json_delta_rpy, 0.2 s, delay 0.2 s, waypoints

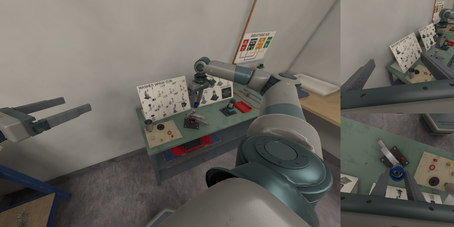R 506 -552 206, -1 1 -100, 11 99 0, 39. L 582 36 436, 50 -82 -28, -84 -53 6, 128. Camera 121 -52 688, 58 -44 -68, -60 -80 0

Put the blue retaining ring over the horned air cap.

{"right": {"position": {"x": -0.1, "y": -0.6, "z": -2.1}, "rotation": {"roll": -0.3, "pitch": 0.0, "yaw": -0.1}, "grip": 0.23}, "left": {"position": {"x": 0.1, "y": 0.7, "z": -0.4}, "rotation": {"roll": -0.1, "pitch": -0.1, "yaw": 0.0}}}
